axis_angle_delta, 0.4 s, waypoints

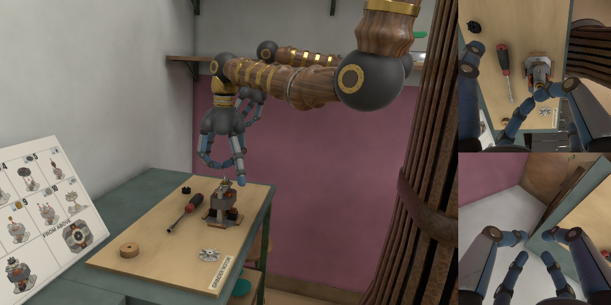R 524 -427 247, 39 -16 -91, 23 97 -7, 44, tips 0 -32 179, 32 0 179, 0 31 179, -31 0 179. L 465 -43 170, 0 1 -100, -73 -68 -1, 4, tips 0 11 162, 121 0 174, 0 -12 162, -121 0 174. Base. Camera 200 815 471, 26 -93 -27, -96 -29 4

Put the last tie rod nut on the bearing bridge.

right position: 0.0 0.0 0.0; gripper: 4.4; thumb: 0.0 0.0 0.0; index: 0.0 0.0 0.0; middle: 0.0 0.0 0.0; ring: 0.0 0.0 0.0
left position: -1.0 -3.1 -0.7; rotation: -0.03 -0.02 1.00 14.4; gripper: 0.0; thumb: 0.0 -0.1 -0.1; index: 0.0 0.0 0.0; middle: 0.0 0.3 -0.3; ring: 0.0 0.0 0.0
base: 0.0 0.0 0.0
